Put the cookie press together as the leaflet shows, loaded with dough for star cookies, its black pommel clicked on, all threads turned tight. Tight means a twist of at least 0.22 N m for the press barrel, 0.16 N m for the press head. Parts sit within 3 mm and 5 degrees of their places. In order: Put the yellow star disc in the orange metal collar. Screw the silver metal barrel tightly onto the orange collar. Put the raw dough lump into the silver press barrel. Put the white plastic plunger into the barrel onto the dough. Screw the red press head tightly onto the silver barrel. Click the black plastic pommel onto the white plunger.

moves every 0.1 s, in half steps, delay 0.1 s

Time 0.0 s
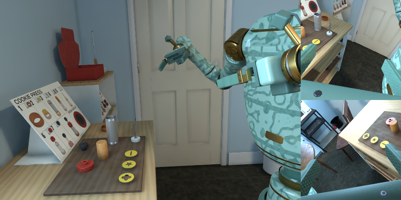C514 R519523493462537415420533551110e594551533 L550523376468532589594498534110e621541292

hold
B500498499
B502493497
B503487495
B505480493
B506473490
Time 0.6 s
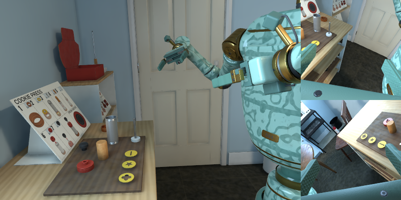C514 R518523497461537416421533552110e593551536 L547523379469532589594498533110e619541294

B507467487
R500500503 B509461485
B510456484
B511450482
B512447480
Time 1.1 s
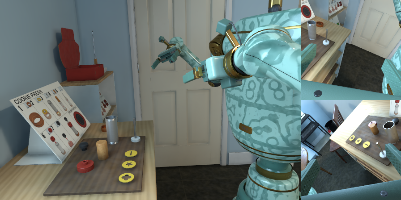C514 R510523520456537418424533556110e588551553 L533523401474532591596498528110e601541311

B512443478
B513440477
L502498501 B514438477
B514438477
B513437476
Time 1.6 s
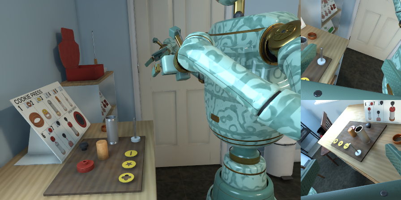C514 R501523552450537422428533561110e581551582 L515523432481532593598498521110e574541339

B513437476
B513439477
B513440478
B513443479
B512446480
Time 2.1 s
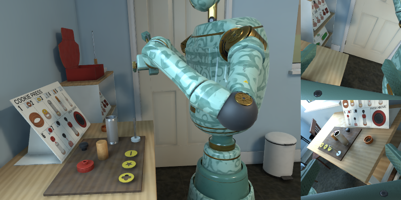C514 R493523594443537427434533568110e576551614 L495523473490532594599498511110e548541372

B511451481
B510455483
B509460485
B508466487
B506473490
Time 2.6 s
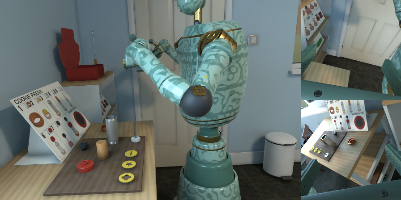C514 R490523621439537430439533571110e574551638 L485523500495532595600498505110e529541399

B505479492
B503486494
B502492497
hold
hold
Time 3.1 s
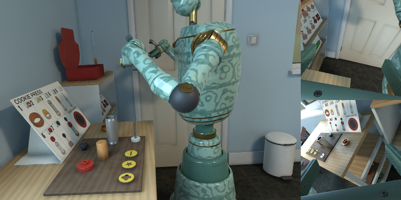C514 R489524633437537432440533573110e573551648 L481523513498532595600498503110e523541410

hold
hold
R497502497 L498502499500498500500
R482518481502496501500 L488514480494490501500
R464536458505490504500 L474528459488480498500
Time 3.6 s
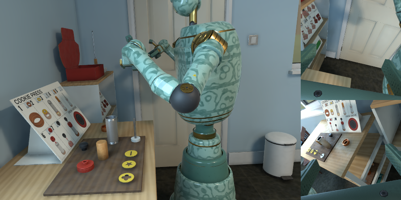C514 R489524632437537432440533573110e573551648 L481523512497533594600498504110e523541410

R448552437507486503500 L462546439484468497500
R438566427509484505500 L456558424480462496500
R436572420508482506500 L461564414477458494500
R439572417508482506500 L471568412477456494500
R441574411508482506500 L479572408476454491500
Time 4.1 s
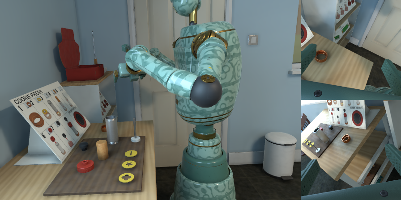C514 R473541614447539425429526565110e566555647 L471538493469549582593498537110e536534401

R445574409509484508470e448522491 L486572406478456490460
R445574409509484508500e443524487 L493572407479456488460
R447572410508484506500e437522485 L499572406481456485477
R448574409508482506500e432524479 L503572404483456483500
R447574406509482508500e430528469 L507572405483456483500
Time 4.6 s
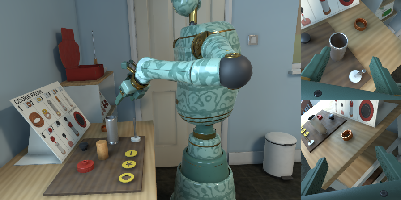C514 R458561589457543420417517554080e551561645 L468558467447566553570499572066e553520393

R450572406508484509500 L516572407484456482500
R453574405507484508500 L523572408486454479500
R458574402507484508500 L532570410489454478500
R460572400507484508500 L538568415489456478500
R463568403507484508500e442526432 L540564422491458480500
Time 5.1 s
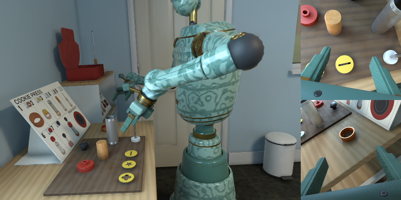C514 R446581563468545417409508540080e533568634 L473577443445581521534499594066e558507392

R469562411507486508500e450522431 L536558434494460482500
R478548426505488507500 L520552457497468485500
R484534443503492505500 L504542480497476487500
R491520470502496504500 L497526495
R496506492 L498506499500496497500
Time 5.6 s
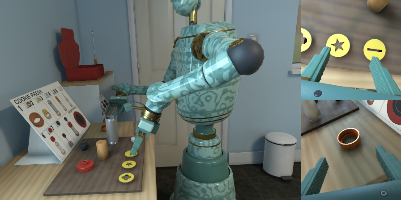C514 R439594543475547415404501529080e520573619 L478592431454589503505500600066e559511392

L500498500
hold
R500500500
hold
L500492497500514500500
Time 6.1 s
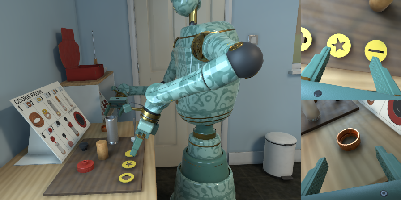C514 R439594543475547415404500529080e520573618 L478592430455589502505500600066e559513392

L497480487500540500500
L495478478500558500500
L491490470500564503500
L489502466500564503500
L491510470500560503500
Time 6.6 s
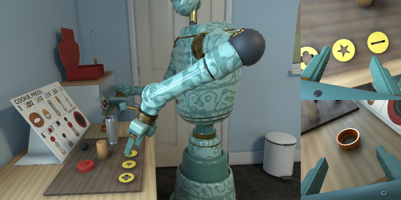C514 R439594543475547415404500529080e520573618 L477589425459589521546500589066e559505392

L496520479502556501500
L500518490502540501500
L501508498502518501500
L502502501500506500500
hold
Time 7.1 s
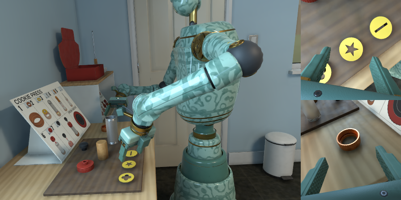C514 R439594543475547415404500529080e520573618 L476593422468588535574500567066e558512392

L501500498
hold
hold
L498510506
L494526513
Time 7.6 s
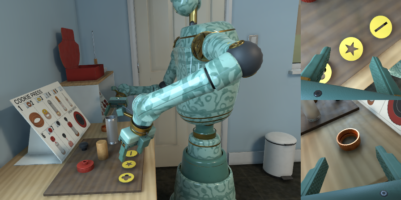C514 R439594543475547415404500529080e520573618 L476593421469588535574500567066e558512392

L490536515
L489536514
L490530512
L492522509
L496512505
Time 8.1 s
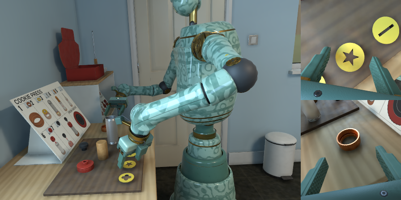C514 R439595543475547415404500529080e520573618 L473601425469588535574500567066e556523394

hold
hold
L502498501500500500480
hold
L500500500
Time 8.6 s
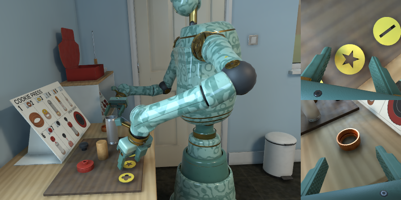C514 R439594543475547415404500529080e520573618 L473603426469588535574500567050e556524394

hold
hold
L499480504500500500496
R500498497 L497452510
R501498496 L489424532
R501500496 L481406559500502500500
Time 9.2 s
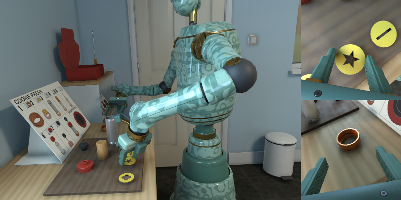C514 R439595542475547415404500529080e519573618 L473600426469588535574500567049e556522394

R501502493 L471398577501504498500
R501502493 L468402587501504498500
R500502490500502500500 L463414596500504500500
R500502490 L460432607502504501500
R502504491 L454452617503504500500
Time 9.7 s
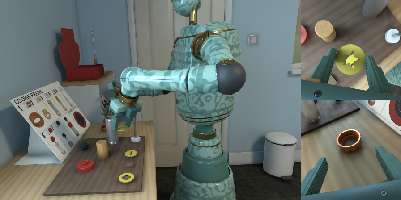C514 R439595540474547415404500529080e519573616 L465573447470589535576500565048e548525395

R501504493 L452470623501504498500
R499502492 L449486626500504500500
R499500492500502500500 L450496629500504503500
R501502493 L451514625502504501500
R503502493 L454538617502504501500
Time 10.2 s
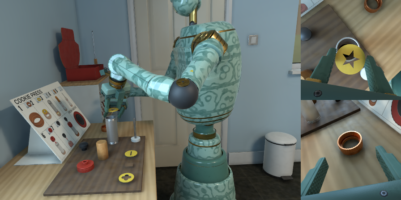C514 R439596538473547416405500530080e519574615 L452565480471589537578500562048e519538411

R501502493 L457566607502504501500
R501500493 L463588593
R501500493 L469600580502502501500
R501500496 L473600568e485536563
R501502496500502500500 L481590552502502501500
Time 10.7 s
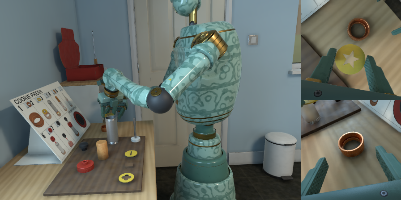C514 R439596536473547416405500531080e519574613 L442580506473589538580499560048e504548433

R501502496 L489570530500502503500
R501500496 L497546513
hold
L503506497
hold
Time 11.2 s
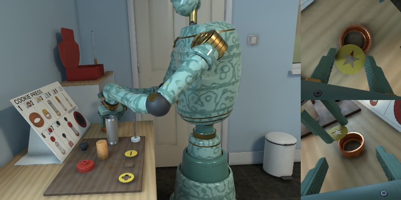C514 R439597535472547416405500531080e519575613 L438598517472588538581500558048e503553442

hold
hold
L493500512
L484502526
L481502533e476484527
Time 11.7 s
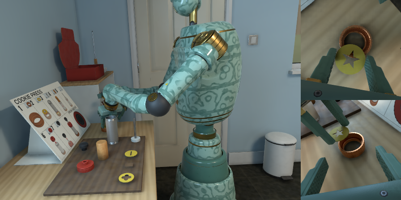C514 R439597535472547416405500531080e519575613 L437598518472588538581500558048e503553442

L483502530500500500500e475484524
L490502522
L494506513
hold
hold
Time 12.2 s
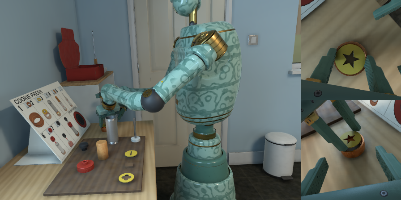C514 R439597535472547416405500531080e519575613 L433599524473588538581500558048e499551449

hold
L502500501
hold
hold
L502498501
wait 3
L500500500500500500510
hold
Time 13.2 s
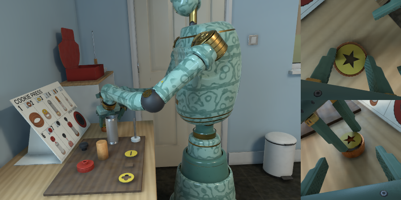C514 R439597535472547416405500531080e519575613 L434599524473588538581500558053e499551449

hold
hold
L503482493498496499500
L508454481495490496500e486468476
L517432454489478491500e480444455
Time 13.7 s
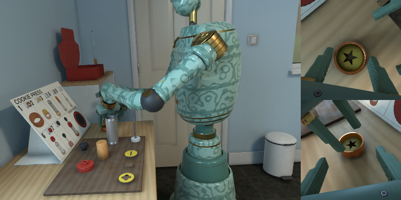C514 R439597535472547416405500531080e519575613 L434597523472589537580500560058e498551448

L530422421481464482500e477420440
L541416399477454474514e482410436
L546414393480450471500
L549416395481448469500
L549422401482450468500
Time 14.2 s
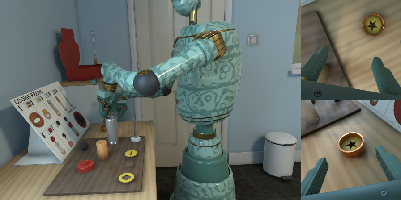C514 R439597535472547416405500531080e519574613 L443576500480597513552499585072e494532433

L543446419487456469500
L531486446490464474500
L518508471494474482500
L509506489498488490500
L503502497498496496500
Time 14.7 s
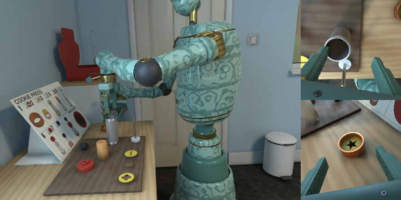C514 R439597535472547416405500531080e519574613 L451568485498600501523500597072e496522426

hold
hold
hold
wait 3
L501494493500480500500
L501492486500458500500
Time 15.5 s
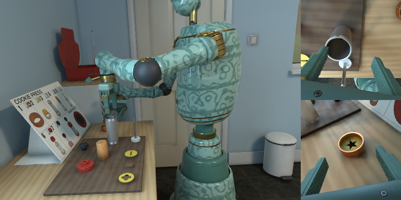C514 R439597535472547416405500531080e519574613 L451569484500600500519500598072e496521426

L501494480500442500500
L498496477500436500500
L497500482498442499500e506502492
L497500487498456499500e502498494
L498498493500476500500
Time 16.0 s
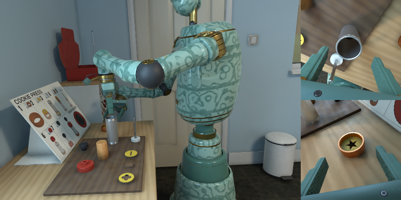C514 R439597535472547416405500531080e519574613 L450568479500600500468500595072e498523424

L500498497
hold
hold
R494508482 L501516498
R488518464 L501532498
R485526452 L501542498
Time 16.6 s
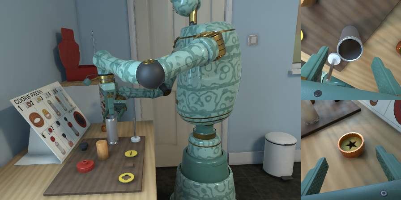C514 R438597534472547416405500531080e519575612 L450569479500600500462500593072e498523423

R485526452 L501542498
R487524456e487502453 L503538500499500502500
R489518463 L502530501
R493514474 L502522501e502502501
R495510483 L500514500e500496497
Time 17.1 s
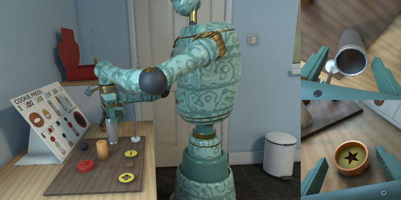C514 R434604522473547416405500531080e514575600 L450579478500600500462500593072e500529424

L500506500e500496497
R500500497
hold
hold
hold
hold
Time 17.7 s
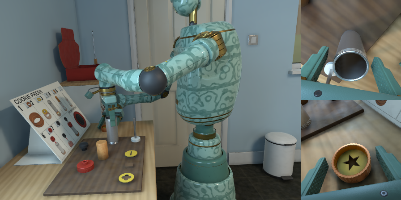C514 R434605519473547416405500531080e513575598 L450581478500600500462500593072e500528424

hold
R500498503
hold
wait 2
R501498498500500500460 L503500500500500500472
R501500498500500500460
